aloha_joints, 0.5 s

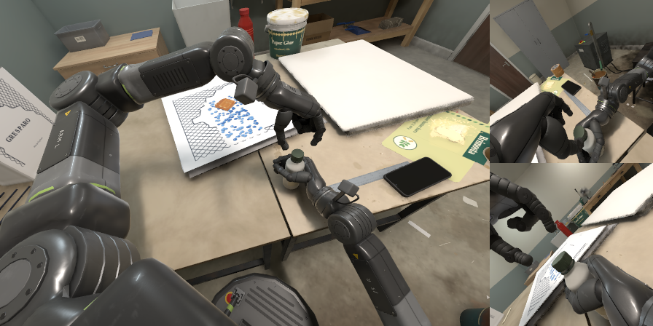R joints 31 12 -47 109 -141 29 -108, 442 159 827, -14 98 -12, 99 14 0, 0, tips 17 42 120, 23 52 123, 5 37 116, -12 44 117, -28 84 110. L joints 106 57 -81 117 106 -57 3, 444 109 937, -8 -18 -98, -51 85 -11, 30, tips 15 -16 124, 15 -78 125, 6 -43 74, -10 -40 66, -21 -39 60. Torso joints 166. Camera 156 45 1237, 48 38 -79, 51 -85 -10
[1.854, 1.002, -1.410, 2.046, 1.847, -0.995, 0.056, 0.31, 0.015, -0.016, 0.124, 0.015, -0.078, 0.125, 0.006, -0.043, 0.074, -0.010, -0.040, 0.066, -0.021, -0.039, 0.060, 0.541, 0.202, -0.817, 1.901, -2.459, 0.512, -1.877, 0.00, 0.017, 0.042, 0.120, 0.023, 0.052, 0.123, 0.005, 0.037, 0.116, -0.012, 0.044, 0.117, -0.028, 0.084, 0.110, 0.166]

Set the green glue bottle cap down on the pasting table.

[1.790, 0.801, -1.316, 1.790, 2.094, -1.354, -0.731, 0.31, 0.015, -0.016, 0.124, 0.015, -0.078, 0.125, 0.006, -0.043, 0.074, -0.010, -0.040, 0.065, -0.021, -0.039, 0.060, 0.541, 0.204, -0.821, 1.895, -2.451, 0.500, -1.881, 0.00, 0.018, 0.069, 0.107, 0.020, 0.034, 0.112, 0.006, 0.030, 0.111, -0.011, 0.042, 0.116, -0.027, 0.084, 0.110, 0.167]
